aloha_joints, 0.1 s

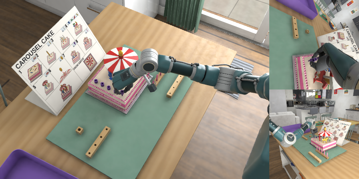R joints 35 25 -30 85 44 -67 -28, 632 -113 117, 16 -12 -98, 65 76 1, 3, tips 15 34 124, 16 58 125, 7 45 63, -10 43 56, -22 42 51. Torso joints 786. Base. Camera 225 450 1143, 29 -48 -82, -86 -52 0
[0.617, 0.443, -0.526, 1.490, 0.775, -1.161, -0.497, 0.03, 0.015, 0.034, 0.124, 0.016, 0.058, 0.125, 0.007, 0.045, 0.063, -0.010, 0.043, 0.056, -0.022, 0.042, 0.051, 0.786, 0.000, 0.000, 0.000]

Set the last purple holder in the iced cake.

[0.616, 0.442, -0.527, 1.484, 0.775, -1.155, -0.501, 0.00, 0.016, 0.043, 0.121, 0.018, 0.048, 0.122, 0.007, 0.045, 0.063, -0.010, 0.043, 0.056, -0.022, 0.042, 0.051, 0.786, 0.000, 0.000, 0.000]
